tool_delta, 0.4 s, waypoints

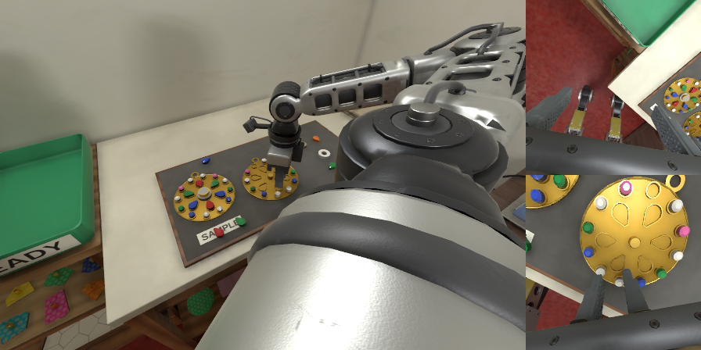R 45 410 397, 0 100 0, 26 0 97, 26. L -359 161 141, 0 100 0, 50 0 87, 110. Base. Head -60 45. Camera 1251, 0 71 71, 100 0 0

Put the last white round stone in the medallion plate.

R385594500500500500500 L500500501 B500500500 E500500
